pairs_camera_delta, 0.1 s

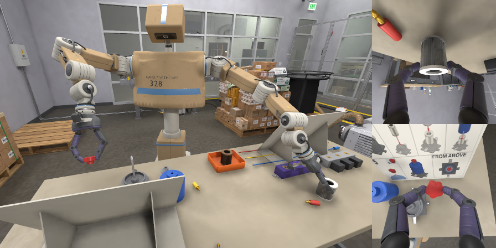R -323 113 566, 18 98 -13, -98 16 -13, 29, tips 0 -22 145, 0 23 145. L 572 244 681, 61 79 6, 37 -35 86, 53, tips 0 34 146, 0 -35 147. Base. Camera 540, 0 -93 -37

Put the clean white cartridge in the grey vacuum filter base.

R: position x=+0 y=+0 z=+0 rotation rx=+0.0 ry=+0.0 rz=-0.1 grip=-15 thumb thumb_x=+0 thumb_y=+35 thumb_z=-19 index index_x=+0 index_y=-52 index_z=-36 | L: position x=-1 y=-5 z=-2 grip=-16 thumb thumb_x=+0 thumb_y=-21 thumb_z=-5 index index_x=+0 index_y=+31 index_z=-9
